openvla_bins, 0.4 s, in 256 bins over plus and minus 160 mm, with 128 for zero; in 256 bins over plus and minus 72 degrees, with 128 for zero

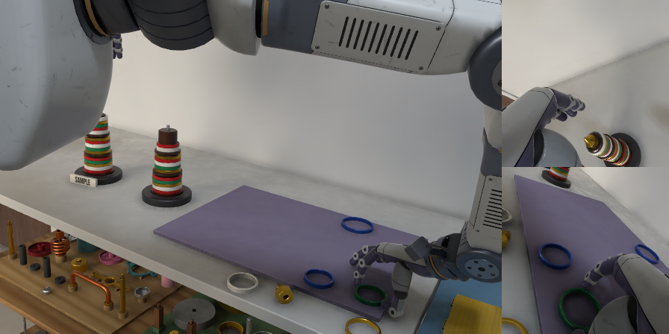R 210 221 814, -37 84 40, -33 -52 79, 77, tips 16 15 108, 21 83 126, 4 131 118, -15 128 112, -33 115 94. L -336 -260 1100, -7 94 32, -14 31 -94, 96, tips 15 12 123, 21 -106 124, 4 -106 125, -13 -107 122, -28 -104 102. Base. Camera 468, 7 -94 -32

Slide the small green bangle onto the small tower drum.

128 127 129 128 128 128 161 128 128 128 128 124 127 128 128 128 128 128 128 128 128 128 128 128 128 128 128 128 255 128 128 128 128 128 128 128 128 128 128 128 128 128 128 128 128 128 128
